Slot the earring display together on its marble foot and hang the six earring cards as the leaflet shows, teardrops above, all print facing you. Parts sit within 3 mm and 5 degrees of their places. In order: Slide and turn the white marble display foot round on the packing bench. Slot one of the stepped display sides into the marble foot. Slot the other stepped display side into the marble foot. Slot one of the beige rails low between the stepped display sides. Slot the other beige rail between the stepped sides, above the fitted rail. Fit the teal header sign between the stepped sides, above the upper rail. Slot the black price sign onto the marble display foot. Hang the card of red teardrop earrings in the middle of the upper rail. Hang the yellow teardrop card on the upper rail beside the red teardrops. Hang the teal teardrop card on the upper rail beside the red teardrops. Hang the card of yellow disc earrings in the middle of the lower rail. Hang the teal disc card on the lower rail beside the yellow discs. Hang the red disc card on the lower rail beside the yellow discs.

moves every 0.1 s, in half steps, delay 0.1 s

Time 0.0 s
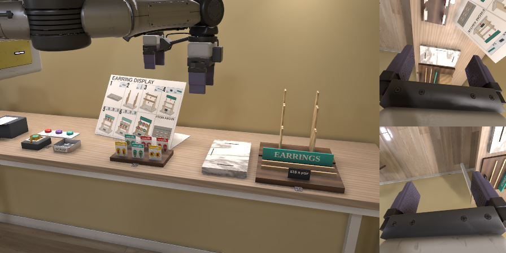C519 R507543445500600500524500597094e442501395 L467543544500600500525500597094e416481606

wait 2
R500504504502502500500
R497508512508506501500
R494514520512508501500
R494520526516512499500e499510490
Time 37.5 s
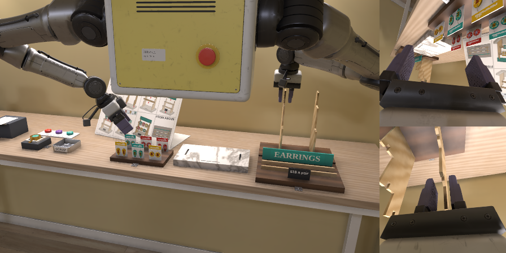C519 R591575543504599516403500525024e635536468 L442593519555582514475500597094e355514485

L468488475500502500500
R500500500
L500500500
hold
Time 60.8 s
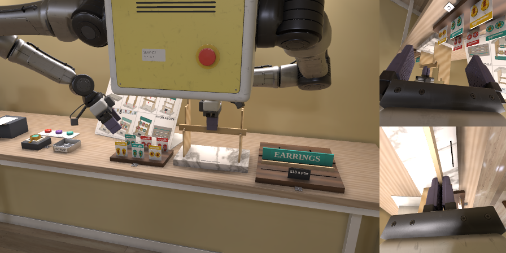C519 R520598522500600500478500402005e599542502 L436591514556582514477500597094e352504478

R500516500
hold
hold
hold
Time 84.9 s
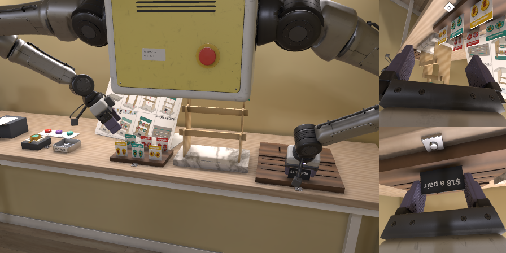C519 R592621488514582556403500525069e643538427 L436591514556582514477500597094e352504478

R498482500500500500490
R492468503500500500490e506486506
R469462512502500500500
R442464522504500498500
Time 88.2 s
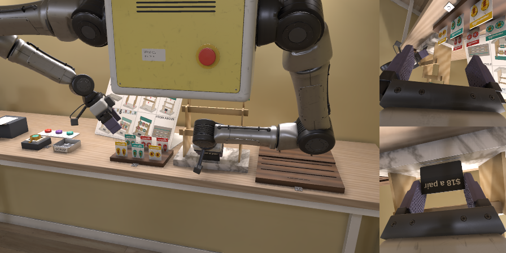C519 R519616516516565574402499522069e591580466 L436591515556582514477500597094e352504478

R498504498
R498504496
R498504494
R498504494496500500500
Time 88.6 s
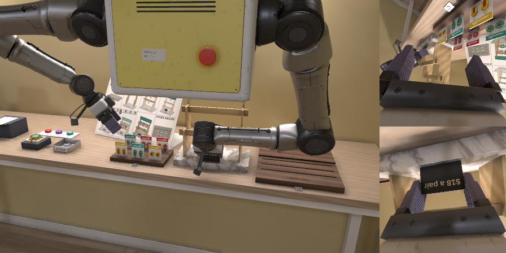C519 R519617516517565574402500522069e591580466 L436591515556582514477500597094e352504478

R500504498488500501500
R500506500478500504500
R502510504471500506500e505492514
R502512506469500508500
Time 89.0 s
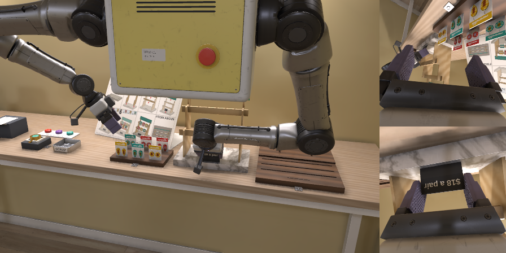C519 R519618517516570569402500522069e591580466 L436591515556582514477500597094e352504478

R502508504480500504500
R500502502492500501500
hold
hold
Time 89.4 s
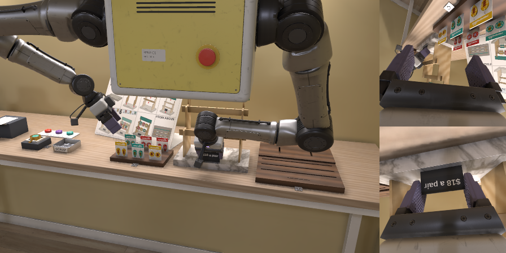C519 R519619518513580558402500522069e592579469 L436591515556582514477500597094e352504478

R500508502496500502500
R500514502492500503500
R500516502494500502500
R500512500498500500510
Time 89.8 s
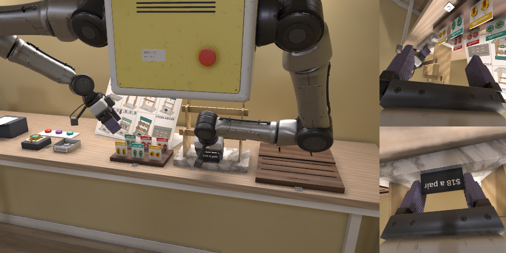C519 R519621518512582556402500522069e592579469 L436591514556582514477500597094e352504478

R500506500500500500509
R500502500
hold
hold
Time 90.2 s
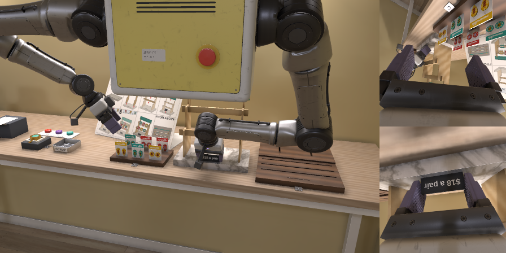C519 R519622518512583555402500522074e592579468 L436591515556582514477500597094e352504478

hold
R500496498
R497480486
R496460474
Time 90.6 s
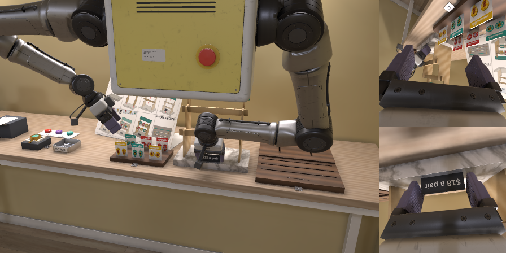C519 R519622518512583555402500522078e592579468 L436591515556582514477500597094e352504478

R505452462500498500500e516494497
R523452458500496500500e535486493 L504502502500498500500
R554458454500484500500e572472480 L523508518498492502500
R578466454500472500516e605454466 L542514531496484504465
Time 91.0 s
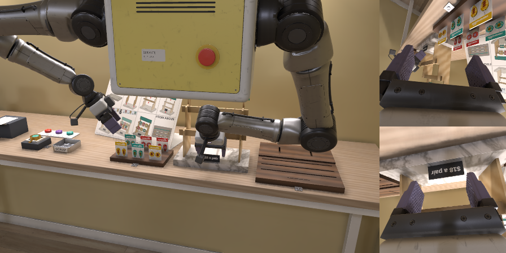C519 R521613511511583555402499521078e595578467 L436591515556582514476500597094e352504478

R592476457500464498500e622436457 L551518538496476504500
R589482461500462498500e618424449 L547516536496470506500
R581484462500460500500e611416444 L538514533493466508500
R579486464500460500500e603410442 L536514531493464508500
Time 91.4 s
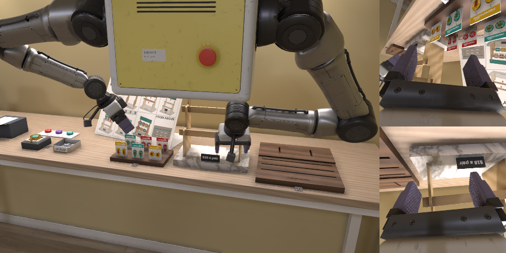C519 R538607501498582557400500497092e618566458 L445595521551584519462502592080e355515485

R577488466500460500500 L534514529494464506500
R575488468500462500500 L532512529494464506500
R575486466500462500500 L530510526493464508500
R575484464500460502500 L530510526493464508500
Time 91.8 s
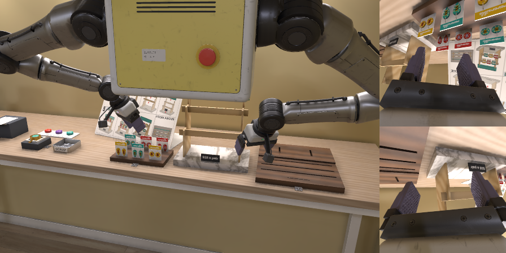C519 R554604494482582554405500469094e638546445 L452597528541587527439504579059e361527492

R577480460500460502500 L530512524494464506500
R578480458500462500500 L530512524496464506500e540548533
R576478458500464500500 L528512522495468508500
R574478458500466500500 L526510522494472506500
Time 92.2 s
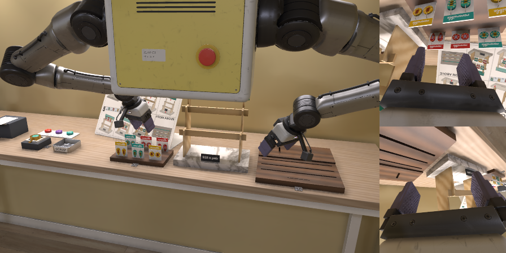C519 R570600485468582547418500443094e648524428 L458600533529590532420504560059e368538498

R569476459500472500500 L527510520494474506500
R563478463500478500500 L525512520496476506500
R561480467500482500500 L525510520498476504500
R561480467500486500500 L526512522496476504500
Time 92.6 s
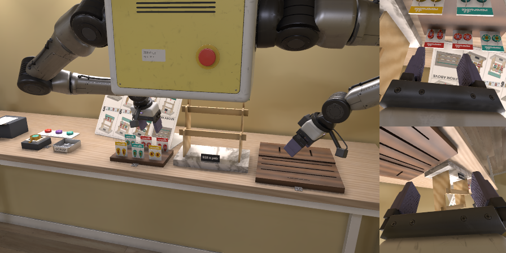C519 R585596477459582539431500428094e649509412 L464602537518593533410502543059e377546504

R561480467 L534518527496474506500
R548484474 L536528527496478506500
R525492486500498502500 L527534520498488502500
L513530511
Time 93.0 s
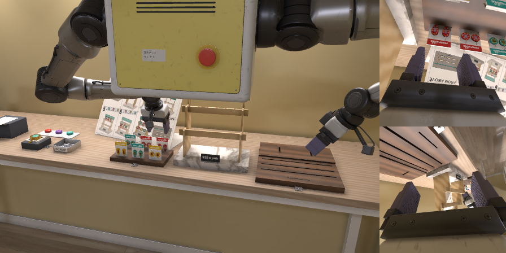C519 R597591471457582537435500424094e647499400 L471606543509594532404500527059e387554509

hold
hold
hold
hold
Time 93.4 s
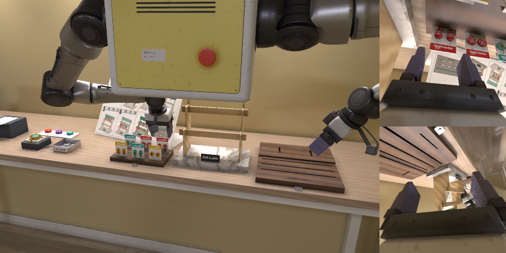C519 R598591470456582537436500423094e647499399 L472610544509594532403501525059e390556509

L500502500
R500502500e500502498 Le502494500
Re502498504 Le504490500
Re503492512 Le504486498
Re505488516 L500502500e504484494
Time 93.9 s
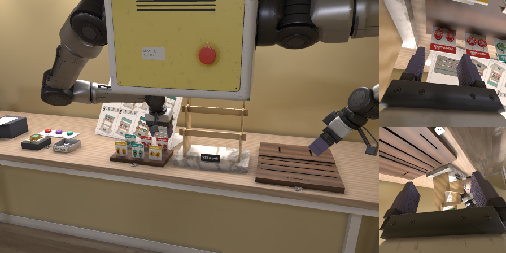C519 R598591470455582537436500423094e647499400 L472610544509594532403500525059e390555509

Re506484521 Le507480492
Re506482525 Le509476493
Re506482527 Le509474493
Re506480529 Le509472493
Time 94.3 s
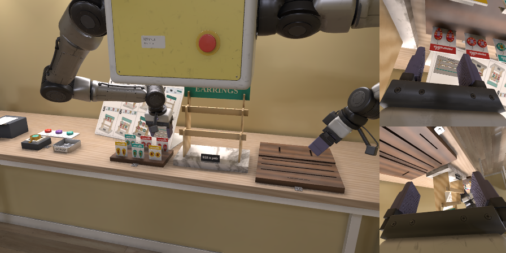C519 R598592470455582537436499423094e648496404 L472610544509594532403500525059e391551507

Re506480529 Le509472493
Re504482528 Le511472493
Re504482528 Le511474493
Re502482526 Le511474493
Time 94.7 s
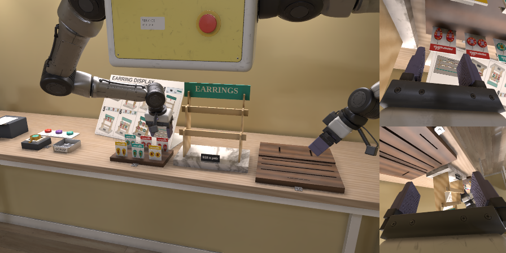C519 R598592470455582537436499423094e649492410 L472610544509594532403500525059e393545506

Re502484524 L498500500e511476493
Re500488520 Le508478495
R502498500e501490514 Le508482497
Re499492510 L500498498e506486496
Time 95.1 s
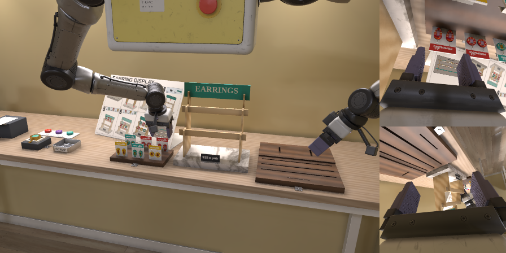C519 R598592470455582537436499423094e649489415 L472610544509594532403500525059e395540505

Le504492498
L500498500
hold
hold
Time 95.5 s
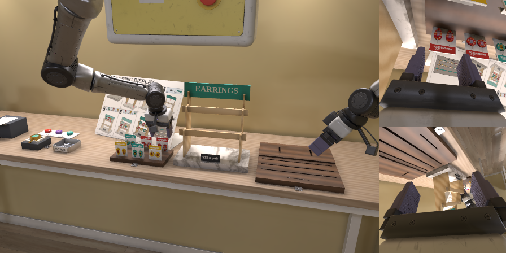C519 R598592470455582537436499423094e649488416 L472610544509594532403500525059e396538504

hold
L500510502
L502522502
L502528500
L502526500
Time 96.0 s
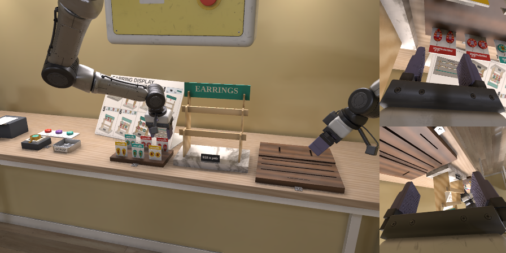C519 R598591470455582537436499423094e649488416 L472612544509594532403501525059e396539504

L500516500
hold
hold
L500498502500500502495
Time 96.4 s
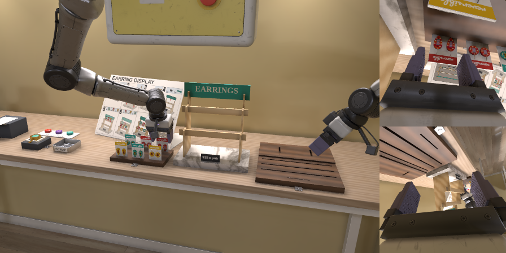C519 R598591470455582537436499423094e649487416 L473616544509594532403501525059e398541503

hold
hold
hold
hold
L500500500
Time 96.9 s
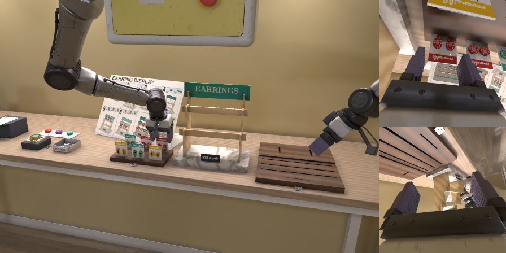C519 R598591470455582537436499423094e649487416 L473616544508594532403500525059e398541503

hold
L500500500500500500495
hold
L500500500500500500495
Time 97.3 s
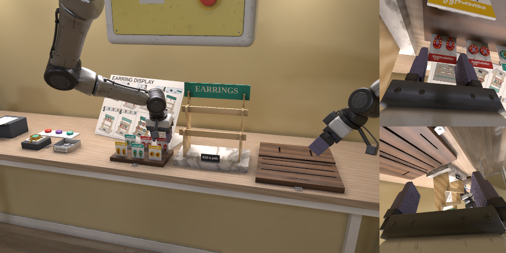C519 R598591470455582537436499423094e649487416 L473616544508594532403500525050e398541503

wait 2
L500498500
L500482500
L502460496
L509436487
L516420473500498500500e483480509
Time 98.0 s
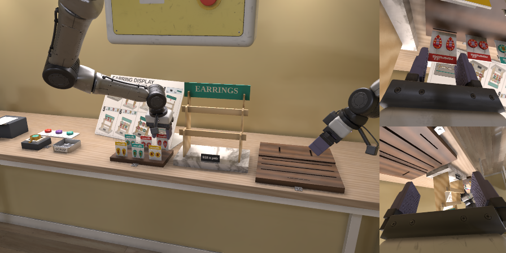C519 R598591470455582537436499423094e649487416 L473610544508594532403500525049e397539504

L523410462e489482509
L525410458e495488510
L534412454500498500500e507496511
R500500500 L542416455e523504516
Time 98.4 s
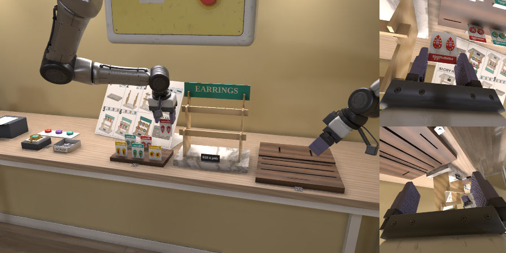C519 R598591470455582537436499423094e649487416 L478591536508594532403500524049e394536505

L561428459e549518520
L577444466502498500500e572528524
L592458475e594532527
L600468484500498500500e604530526
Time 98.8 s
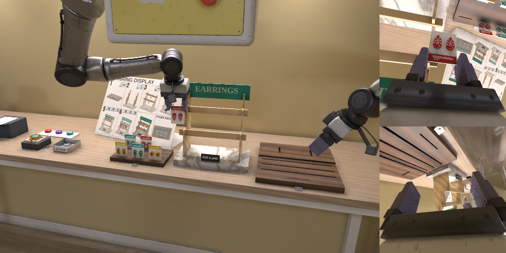C519 R598591470455582537436499423094e649487417 L491577528508594533403500523049e404539509

L601474494500498500500e610524525
L602478498e609516521
L596484505e601508518
L583492513e585502513
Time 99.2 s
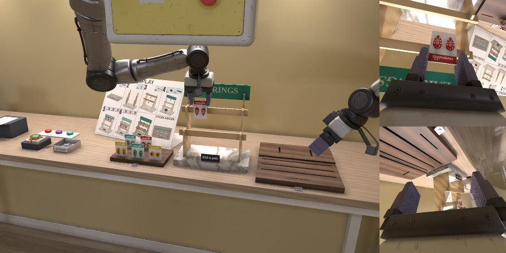C519 R598591470455582537436499423094e649487416 L512572526507594534402500522049e426544514

L557504520e555498510
L530512522
L511510517
hold
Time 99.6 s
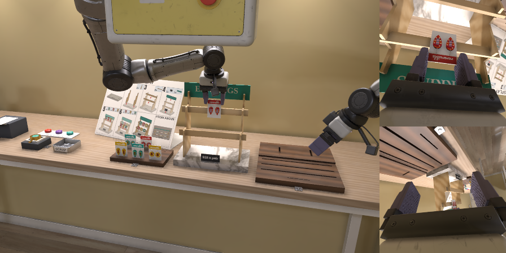C519 R598591470455582537436499423094e649487416 L523573530507594533402499522049e439544517

hold
hold
L498504502
L498508502
L500512502
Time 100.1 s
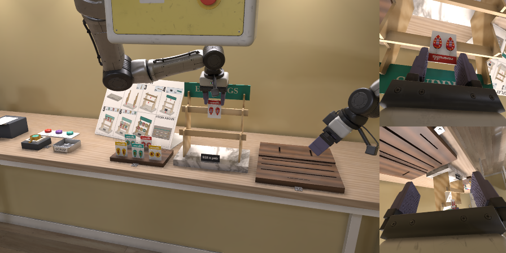C519 R598591470455582537436499423094e649487416 L523574531507594534402500522049e439544517

L500514500
L500514500
L500512500
L500508500
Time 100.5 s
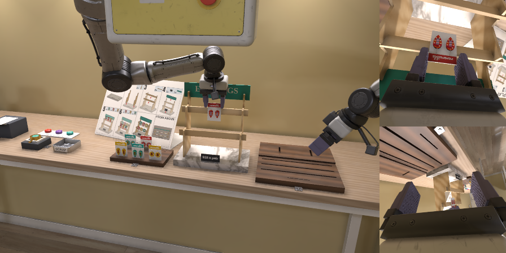C519 R598591470455582537436499423094e649487416 L523576531507594534402500522049e438545516

hold
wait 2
L500500500500498500510
L500500500500498500504
L500492498500500500500
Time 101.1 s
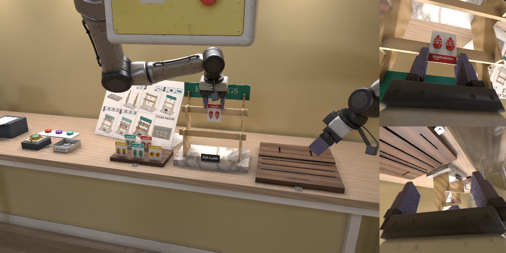C519 R598591470455582537436499423094e649487416 L523577531507594534402500522049e438545516

L498474494
L489464489
L467470487
L443486490
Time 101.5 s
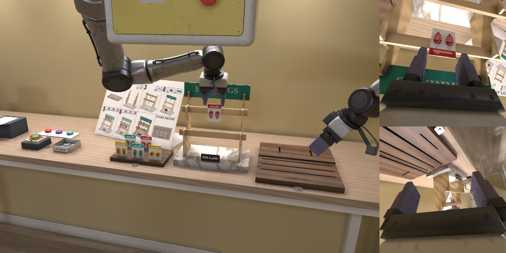C519 R598591470455582537436499423094e649487416 L522573530507594534402500522053e438544516

L418506492e418492492
L404520495500502500506
L398530498
L398534498
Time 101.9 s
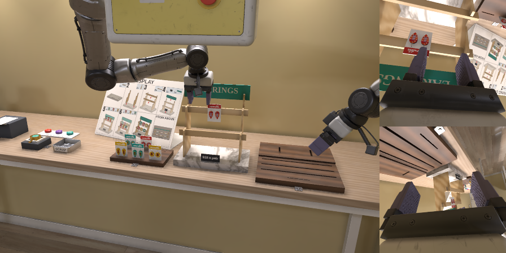C519 R598591470455582537436499423094e649487417 L506573528508594534402500522053e422543514

L400536500
L402538502498502502500e400466470
L401540504e404460470
L401540506e410458467
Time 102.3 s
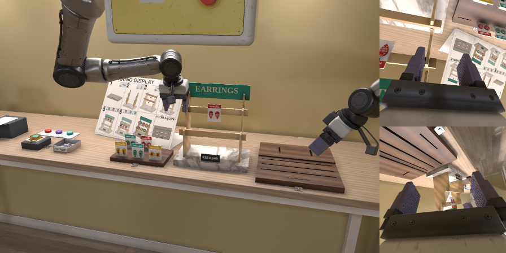C519 R598591470455582537436499423094e649487417 L488579528508594534403500523059e400538507

L401540506e417456463
L403540508500502500500
L403542508
L403544508
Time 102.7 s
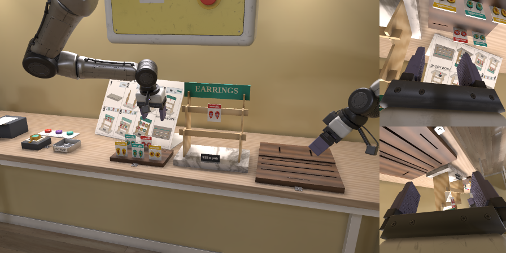C519 R598591470455582537436499423094e649487416 L467588529507594533403499524059e382529500

L405544509
L407548509
L413554507500502500500
L427556504
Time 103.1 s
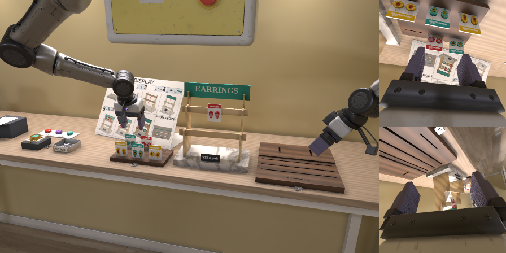C519 R598591470455582537436499423094e649487416 L447597531508594533403499524059e371520493

L452552502
L476540502
L492520501
hold
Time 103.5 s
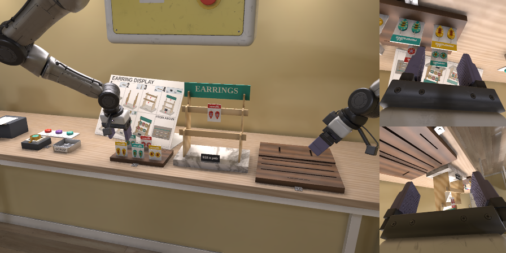C519 R598591470455582537436499423094e649487416 L434608532508594533403500525059e368519490

hold
L502514502e507506509
L502528502
L502530502
